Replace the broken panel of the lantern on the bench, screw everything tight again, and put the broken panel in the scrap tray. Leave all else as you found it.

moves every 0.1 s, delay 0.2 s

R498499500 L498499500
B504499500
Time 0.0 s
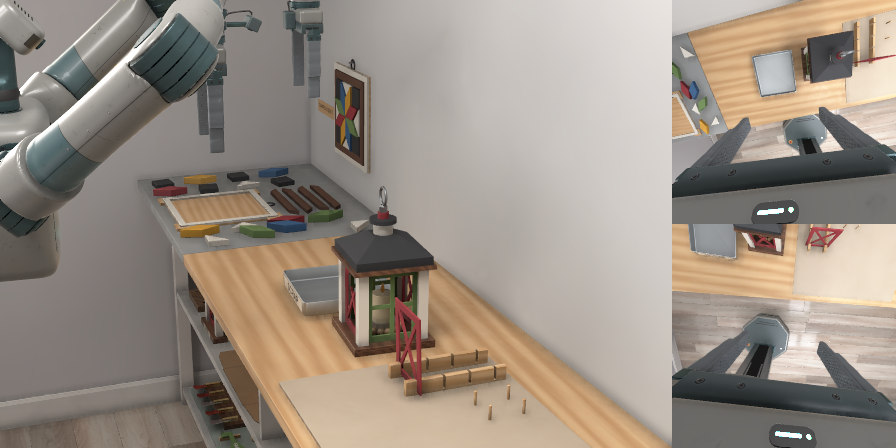C519 R446611699500600500525500403128e443559615 L486607798500600500526500403128e406555823

B514496500
B527493500
B536490501
B537490501
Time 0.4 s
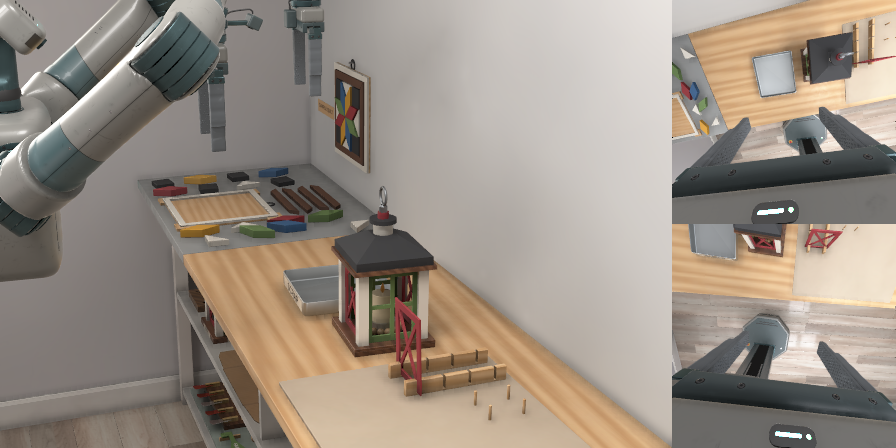C519 R450610699501600500525500403128e449559616 L489606798500600500526500403128e411555823

B531492500
B518495500
hold
hold
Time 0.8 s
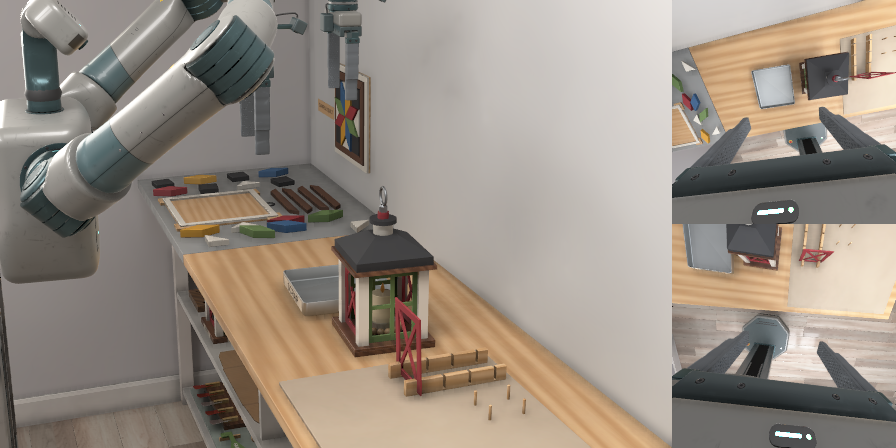C519 R467612699499600500525501403128e462559615 L507608798499600500526500403128e424555823

hold
hold
hold
hold
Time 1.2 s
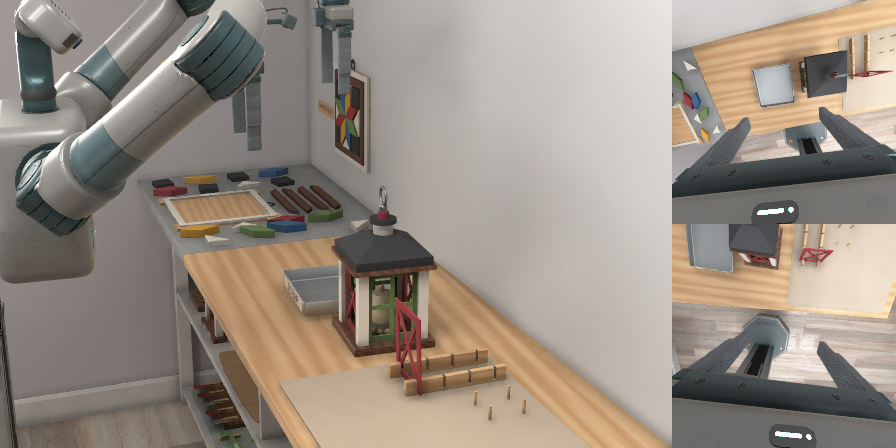C519 R462610699501600500526500403128e461559615 L502606798500600500526500403128e423555823

hold
R495498499
hold
hold
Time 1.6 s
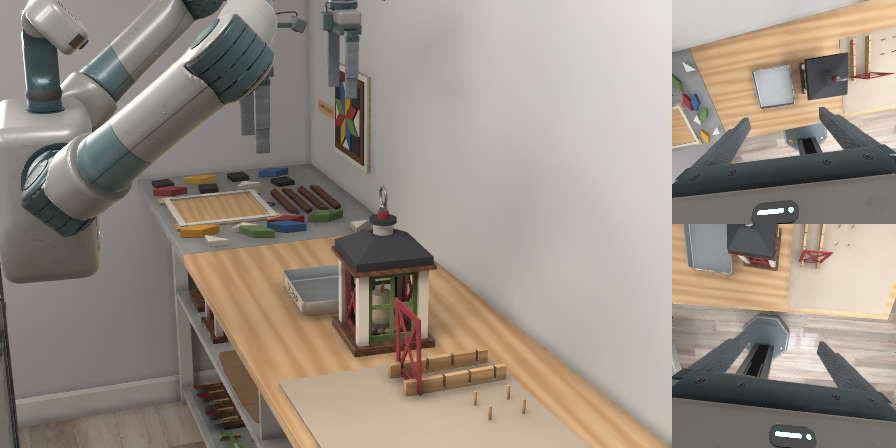C519 R465611699500600500526500403128e462559615 L504607798500600500526500403128e424555823

hold
hold
hold
L501503493500504500460
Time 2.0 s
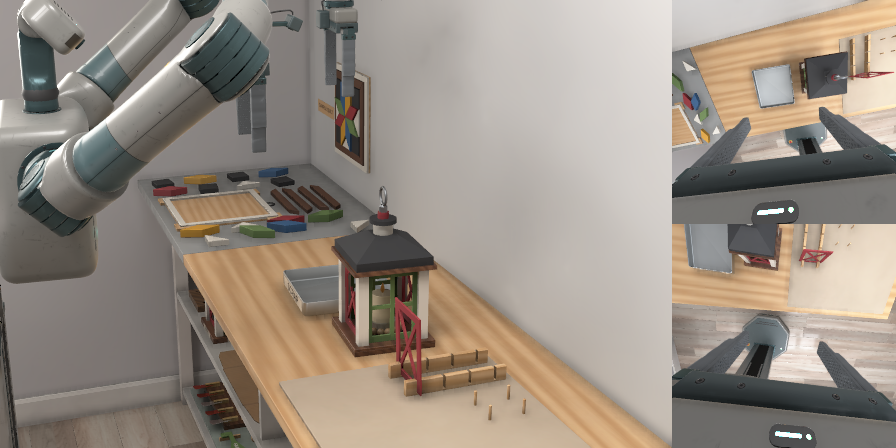C519 R464611699500600500526500403128e462559615 L504607798500600500526500403128e424555823

L504508485500508500460
L510516475500513500460
L515523467500517500460
L519528462500521500466e526516479
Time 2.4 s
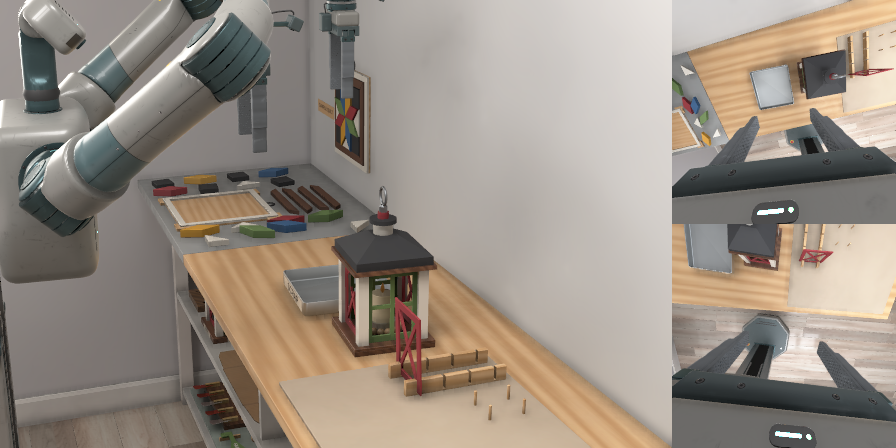C519 R464611699500600500526500403128e462559615 L506609794500600500519500402086e426557822

L520530459500523499500e528516476
L520530458500523499500e528518475
L519530458500523499500e528521474
L518531459499523500500e528523472
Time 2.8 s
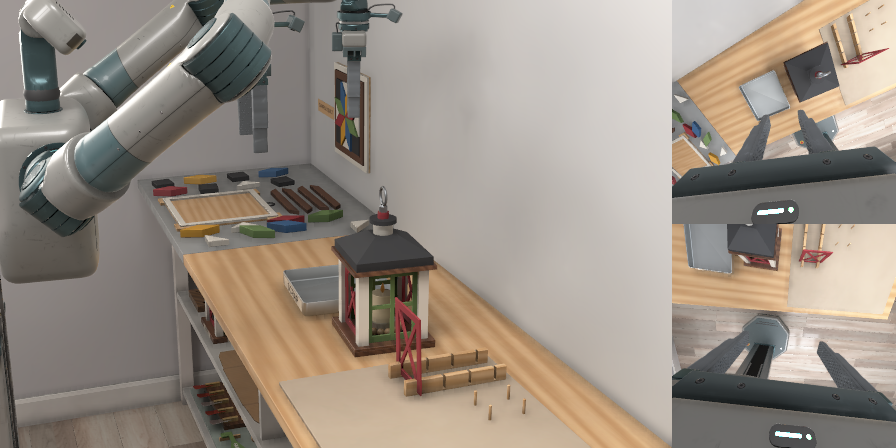C519 R465611699500600500526500403128e462559615 L513619781500600500494500400052e435561815

L518532459499523500500
L519533460500523500500
L519533461500523499500
L517533465500522499500
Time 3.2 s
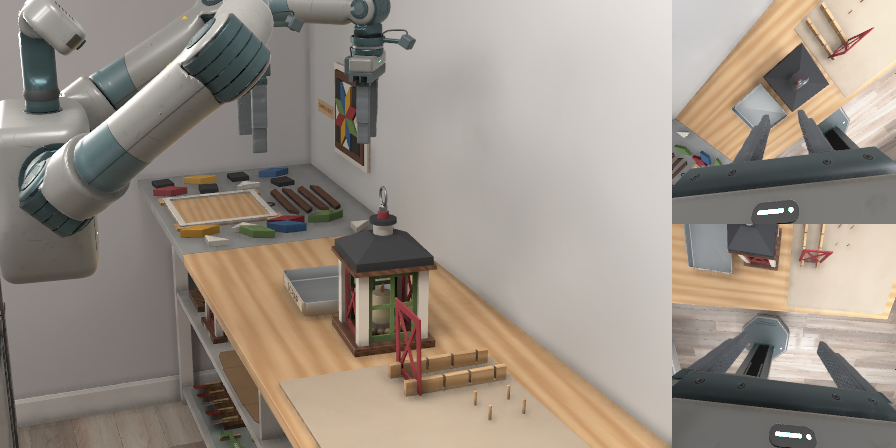C519 R464611699500600500526500403128e461559615 L519630767499600500468500405052e443569805

L514530469499519499500
L509525478500515499500
L505518487500510499500e509512488
L501511495
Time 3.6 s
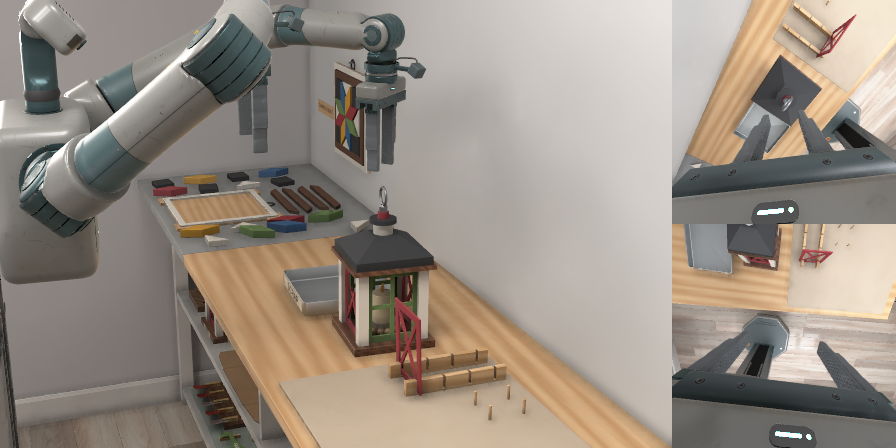C519 R464611699500600500526500403128e461559615 L525641756500600500447500415052e450577797

L499505499
hold
L498501501
hold
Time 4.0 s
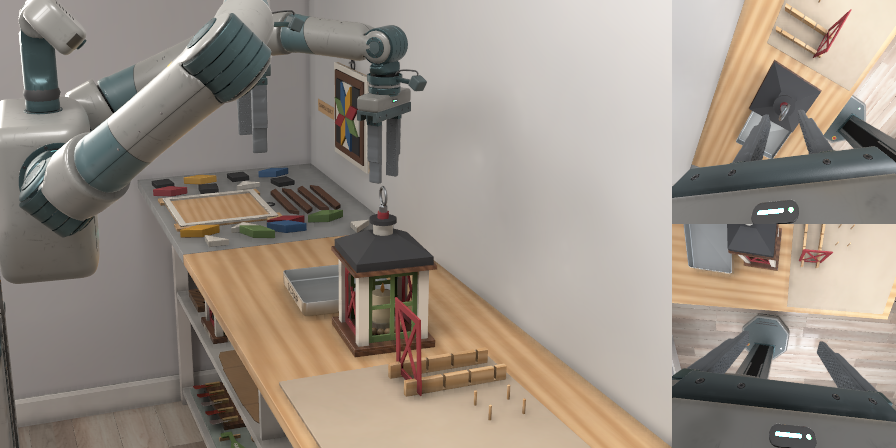C519 R464611699500600500526500403128e462559615 L526644754500600500443500418052e451578796

hold
hold
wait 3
L497498501
L497498502
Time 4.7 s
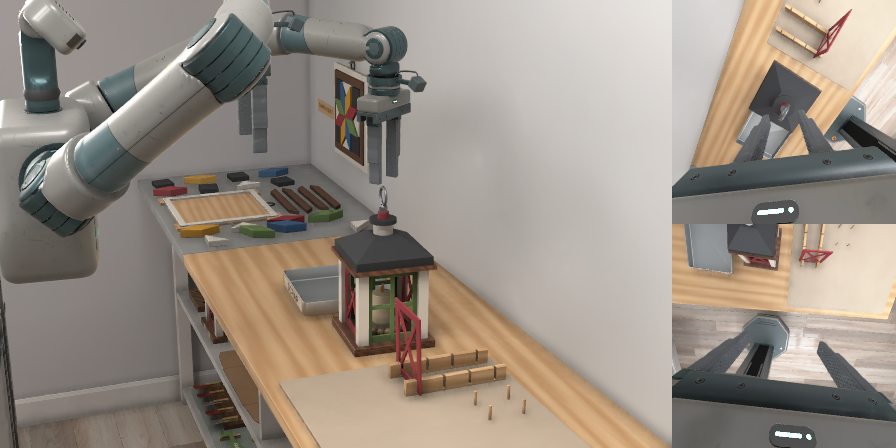C519 R464611699500600500526500403128e462559615 L526644754500600500443500418052e451578797

hold
hold
L498498501
hold
hold
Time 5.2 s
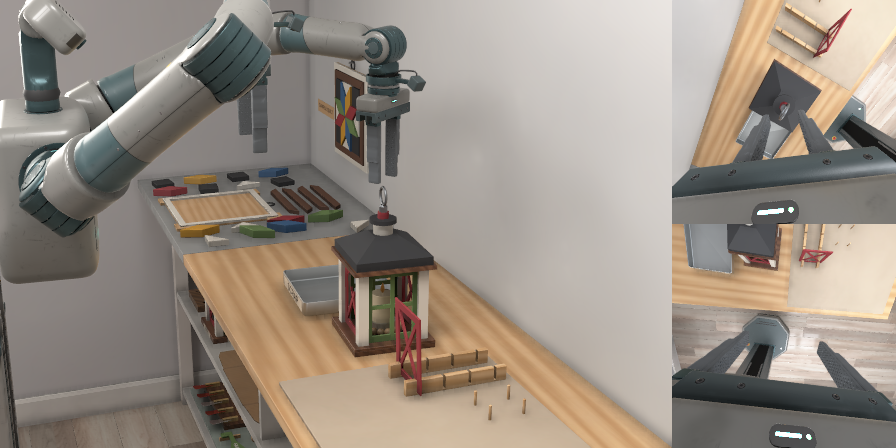C519 R464611699500600500526500403128e462559615 L525644755500600500443500418052e451577797

L498507500
L498516500
L498525500
L499527501
L499524501
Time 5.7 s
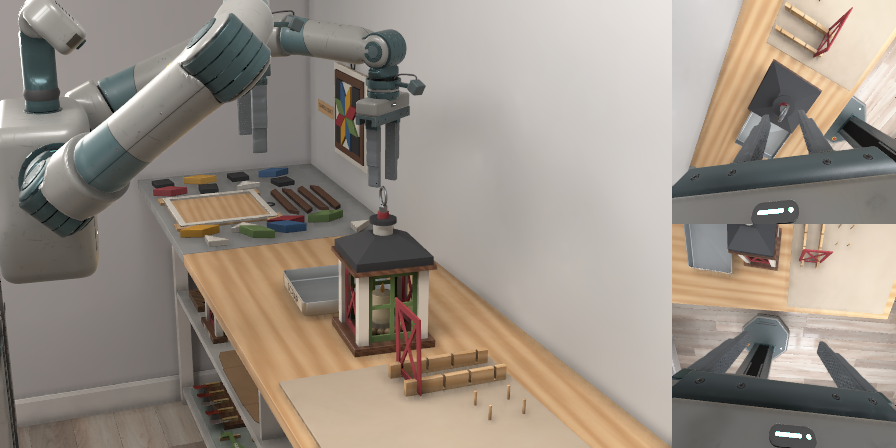C519 R464611699500600500526500403128e462559615 L525648754500600500443500418052e451579798

L498517501500501500500e504509500
L498509500500506500500e503506498
L498504500500513500500e503506498
L498500500500525500500e503508500
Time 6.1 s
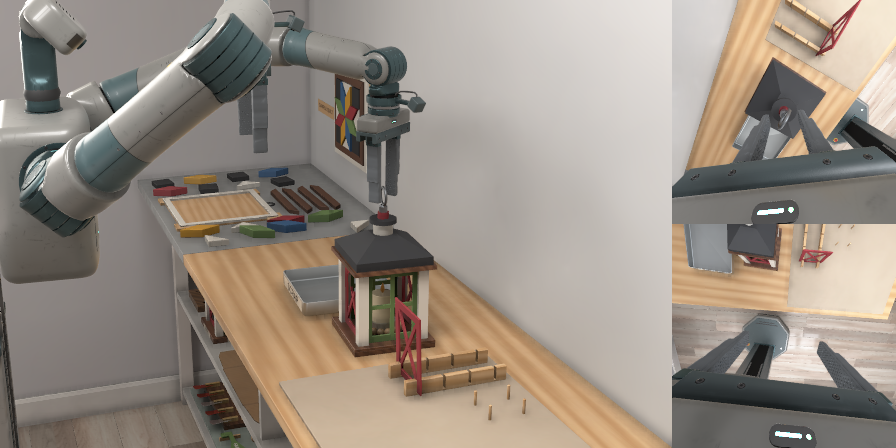C519 R465611699500600500526500403128e462559615 L525655755500600500442500419052e452582799

L498499501500537500500
L498499501499545500500e504510502
L498499501499544500500
L499499501500525500500
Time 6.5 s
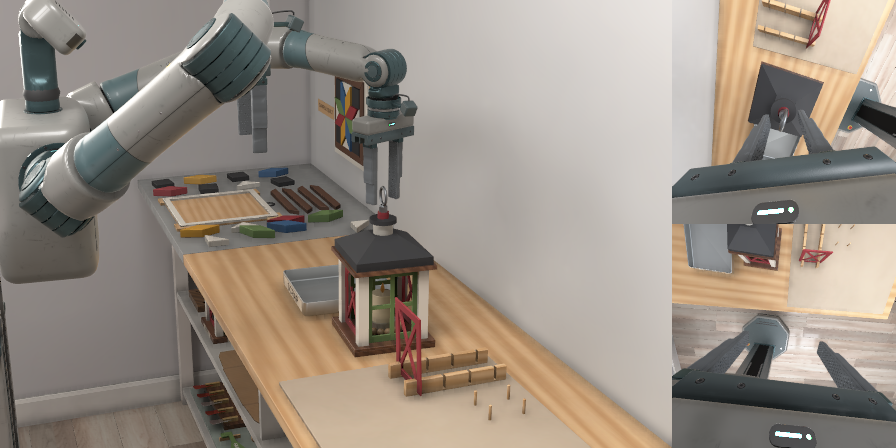C519 R464611699500600500526500403128e462559615 L525655754500600500417500445052e453584800

L499499501500501500460
L498499500500472500460
L498499500500452500463e499494494
L498499501500439500500
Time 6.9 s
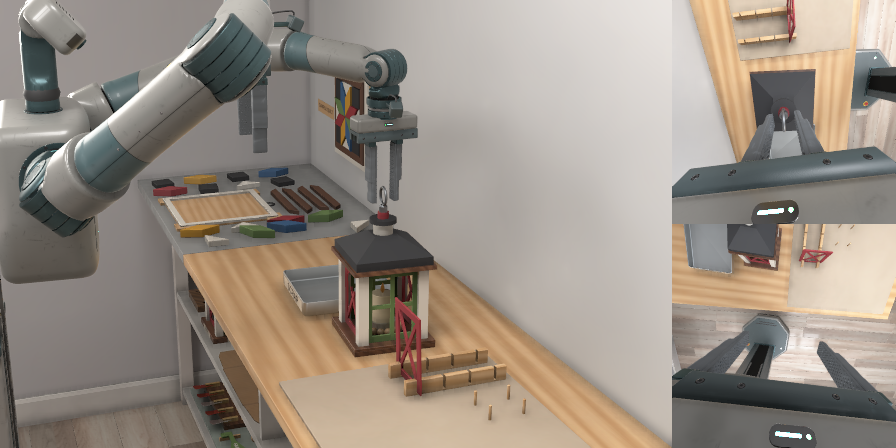C519 R464611699500600500526500403128e462559615 L525655754500600500410500455012e453585800

L498499501500435500500e498489491
L498499501500433500500
L498499501500433500500
L498499501500433500500e498491489
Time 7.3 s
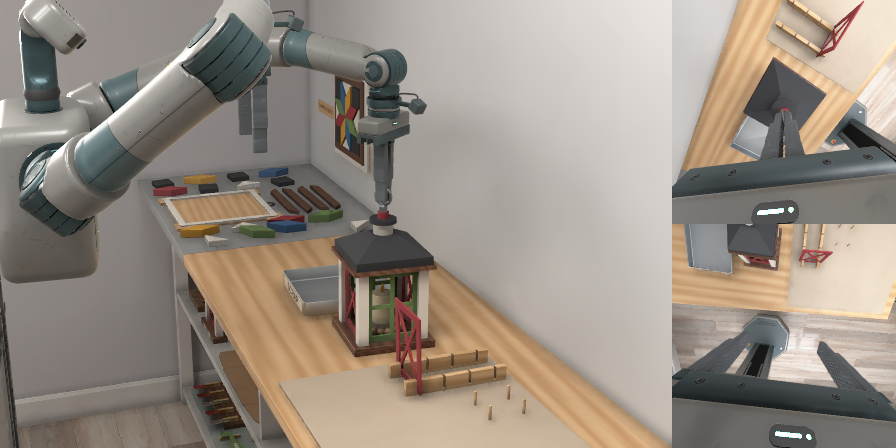C519 R464611699500600500526500403128e462559615 L525655754500600500462500408004e452581799

L498499501500434500500
L498499501500434500500
L498499501500433500500e498490488
L498499501500433500500
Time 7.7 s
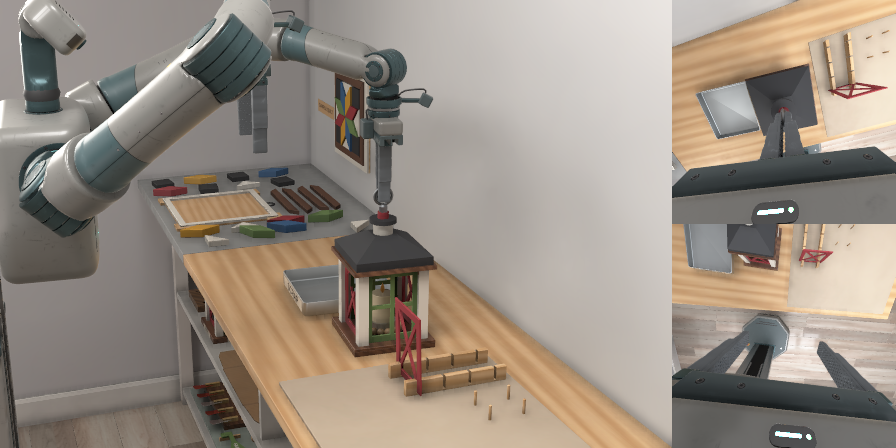C519 R464611699500600500526500403128e461559615 L525655754500600500537500407004e451577796

L498499501500433500500
L498499501500434500500
L498499501500435500500e502502496
L498499501500436500500
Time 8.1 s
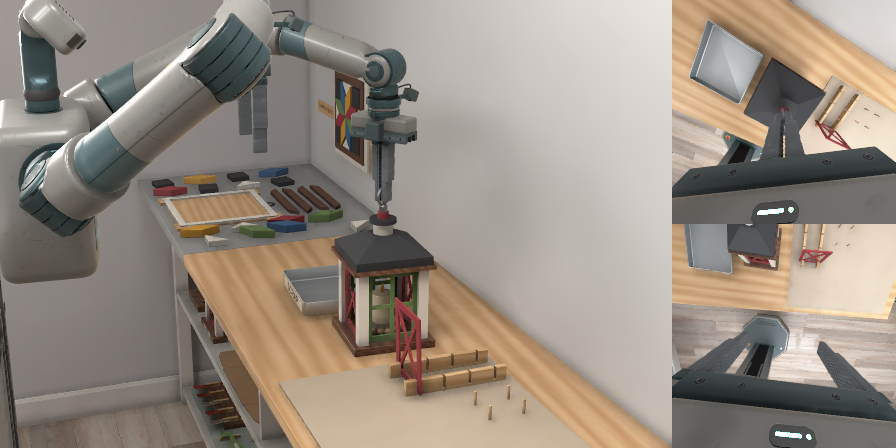C519 R464611699500600500526500403128e462559615 L525655754500600500591500459004e450573793

L497499501500437500500
L497499501500436500500
L497499501500436500500
L498499501500451500500
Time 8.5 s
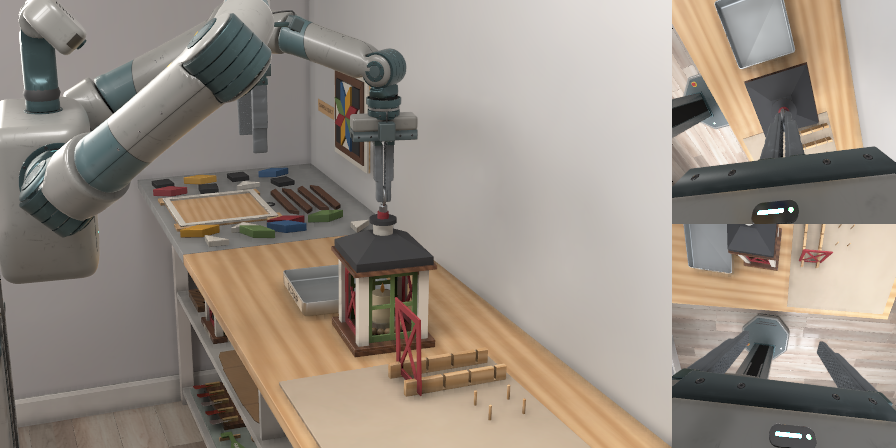C519 R465611699500600500526500403128e462559615 L525655754500600500595500531004e449572792

L498499501500472500500
hold
hold
hold
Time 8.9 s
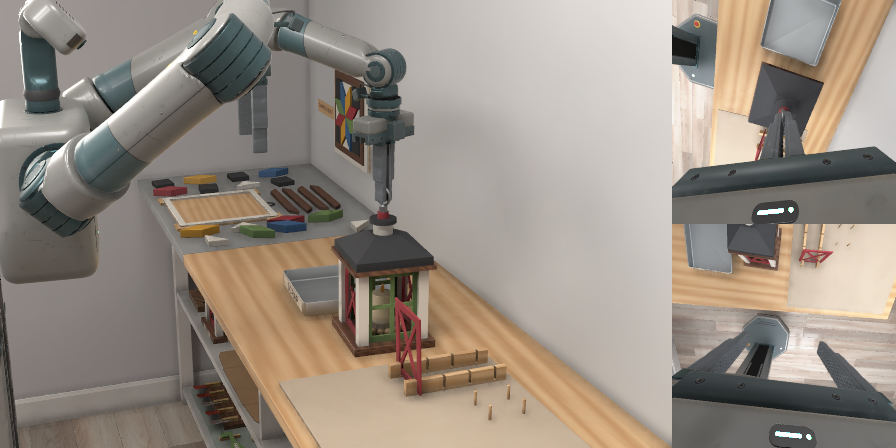C519 R464611699500600500526500403128e461559615 L525655754500600500573500568004e449571790

L497499500500508500540e504509505
L497499500500518500540e507517513
L497499501500536500540
L499499502500552500514
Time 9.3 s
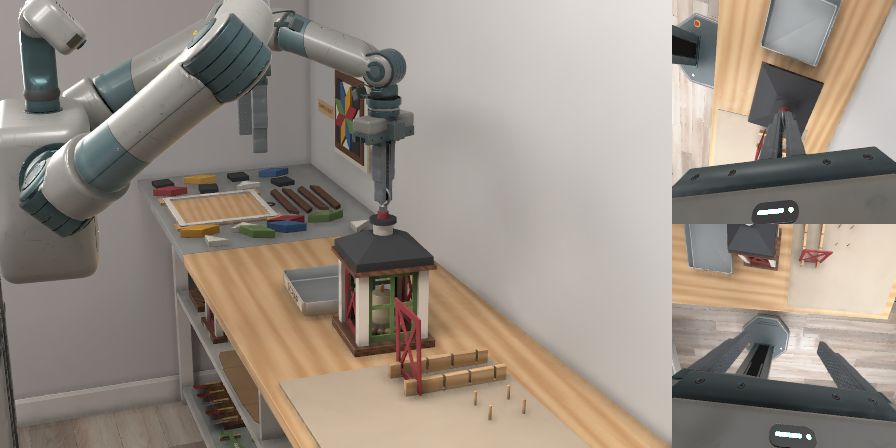C519 R464611699500600500526500403128e462559615 L525655754500600500578500563037e449572791

L499499502500564500500
L499500501500568500500
L499499500500569500500e506517507
L498499500500570500500
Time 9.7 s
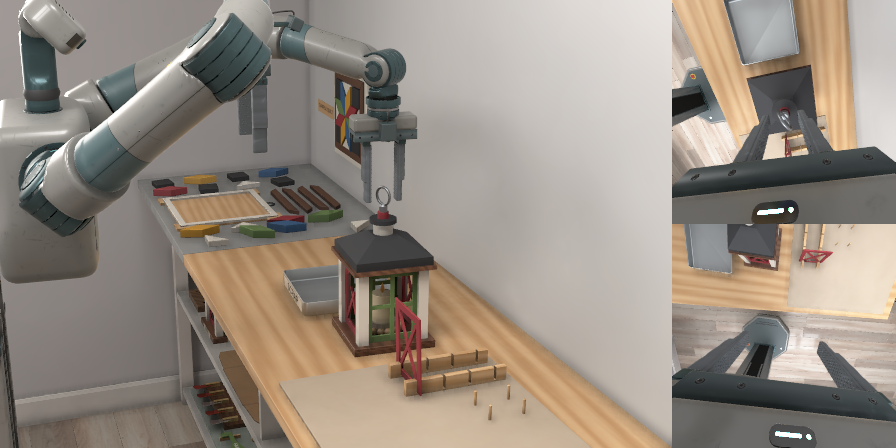C519 R464611699500600500526500403128e462559615 L525655754500600500600500502051e451578797

L498499501500570500500e505514504
L498499501500570500500
L499499501500570500500
L499499501500570500500e505514502
